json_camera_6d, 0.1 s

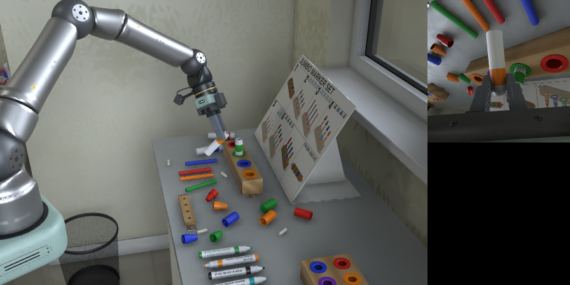R 25 -20 1470, 37 93 0, 33 -13 94, 20. Base. Camera 763, -2 -89 -46
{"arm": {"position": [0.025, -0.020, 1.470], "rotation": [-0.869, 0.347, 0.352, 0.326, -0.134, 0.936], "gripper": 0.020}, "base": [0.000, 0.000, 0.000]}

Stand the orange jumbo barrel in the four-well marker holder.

{"arm": {"position": [0.054, -0.012, 1.420], "rotation": [-0.689, 0.542, 0.481, 0.458, -0.188, 0.869], "gripper": 0.000}, "base": [0.000, 0.000, 0.000]}
